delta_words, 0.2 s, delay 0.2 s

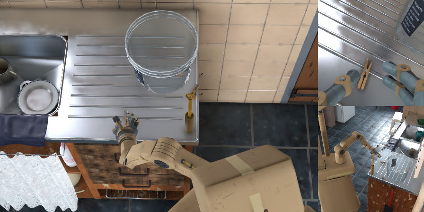R -177 1709 760, -14 56 81, 88 -30 36, 26, tips 0 -21 122, 10 20 123, -10 20 123. Camera 2680, -3 90 43, 100 3 0

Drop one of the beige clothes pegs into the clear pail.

R left 4 down 19 tipnear 1 cw 5 tipright 2 open 1t500499500i500500500m500500500
